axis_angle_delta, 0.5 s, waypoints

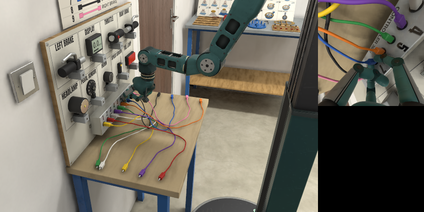R 574 -70 897, 66 0 -75, 75 0 66, 24, tips 0 30 106, 14 8 151, -13 7 152. Base. Camera 116 970 1511, 25 -83 -50, -96 -29 0

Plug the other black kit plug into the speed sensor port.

position: -3.5 -2.4 3.9; rotation: 0.00 0.00 -1.00 9.5; gripper: 3.1; thumb: 0.0 0.0 0.0; index: 0.4 0.2 0.1; middle: -0.5 0.3 0.0
base: 0.0 0.0 0.0
